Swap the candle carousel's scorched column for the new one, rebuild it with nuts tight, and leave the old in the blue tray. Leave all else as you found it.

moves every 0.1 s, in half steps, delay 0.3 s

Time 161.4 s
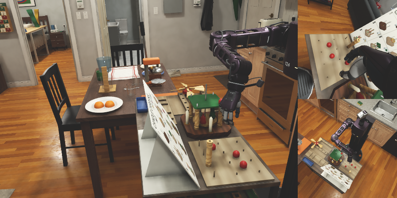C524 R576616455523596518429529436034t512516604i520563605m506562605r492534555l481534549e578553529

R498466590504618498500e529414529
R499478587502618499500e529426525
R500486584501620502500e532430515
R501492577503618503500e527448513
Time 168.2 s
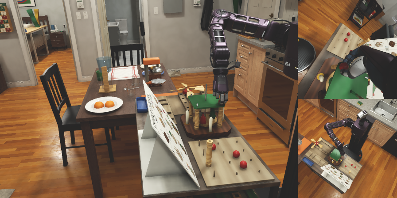C524 R574611492501597526497526403019t513521604i520552605m506554605r491536548l481535543e585535562

R505502502502374499500e485508452
R503502503502376499500e487478443
R503502503502374499500e491452430
R502502504503374501500e496442426
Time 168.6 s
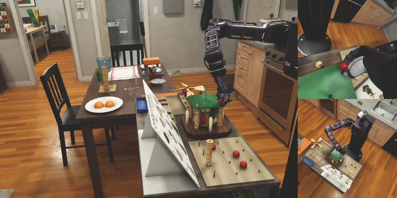C524 R575611492483597520561526425019t513522604i520554605m506554605r491536548l481535543e582543558

R500502504504376500500t498507499i500496499m500498500e503442428
R498500505504376500500e505456438
R497500503503382501500
R496502502503398501500e501490476
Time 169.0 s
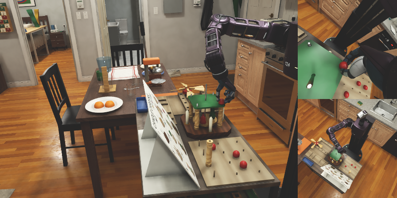C524 R575611492474597499597526499019t513522604i520555605m506553605r491536548l481535543e580536545

R496502500503428501500
R497502499503462501500
hold
hold
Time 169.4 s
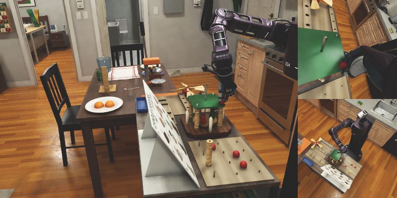C524 R575611493483596480566526571019t513523604i520555606m506554605r491536548l481535543e581530537

R498502496501514502500t501505499
R500502496501536502500t500502500i500498500m500499500e500500500
R502502495501570502500t500499500i500501500m500501500
R502502495501600502500t501497500i500503500m500503500e499506513
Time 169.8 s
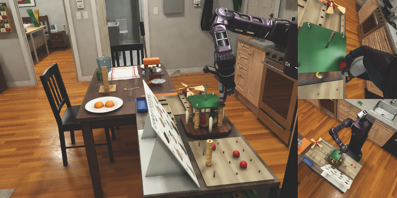C524 R575611493489597477547526584019t512523604i520555606m506554606r491536548l481535543e581529537

R502500495501616502500t501495500i500505500m500505500e500504522
R502500495500618500500t501493500i499507499m500508499r500500501l500500501e503498529
R502500495500618500500t501496500m500506499r500500503l501498504
R502498495500616500500i499502500m499503500r500499504l500499503e504508546
